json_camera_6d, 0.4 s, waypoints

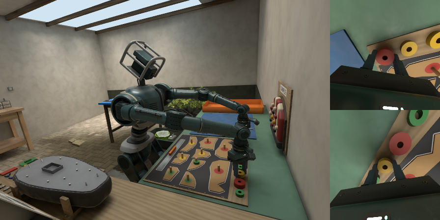R 361 301 804, 10 96 25, -94 17 -30, 39. L 525 198 1136, 9 96 26, -82 22 -53, 46. Base. Camera 559, -10 -96 -25
{"right": {"position": [0.361, 0.301, 0.804], "rotation": [0.332, 0.204, -0.921, -0.938, 0.170, -0.301], "gripper": 0.039}, "left": {"position": [0.525, 0.198, 1.136], "rotation": [0.568, 0.164, -0.807, -0.818, 0.223, -0.530], "gripper": 0.046}, "base": [0.000, 0.000, 0.000]}

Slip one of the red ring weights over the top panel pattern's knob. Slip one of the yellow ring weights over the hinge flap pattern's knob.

{"right": {"position": [0.335, 0.246, 0.807], "rotation": [0.430, 0.186, -0.883, -0.898, 0.191, -0.397], "gripper": 0.027}, "left": {"position": [0.501, 0.146, 1.124], "rotation": [0.567, 0.162, -0.808, -0.818, 0.223, -0.530], "gripper": 0.035}, "base": [0.000, 0.000, 0.000]}
